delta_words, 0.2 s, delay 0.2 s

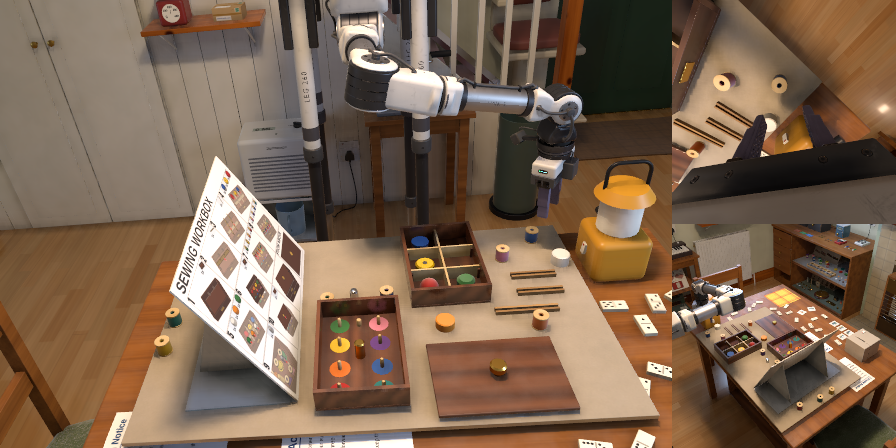R 389 665 999, 2 100 -2, 61 0 79, 51. Base. Camera 789, -5 56 83, 100 9 0

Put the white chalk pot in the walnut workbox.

R right 5 down 26 near 42 tipnear 2 ccw 28 tipright 6 open 1
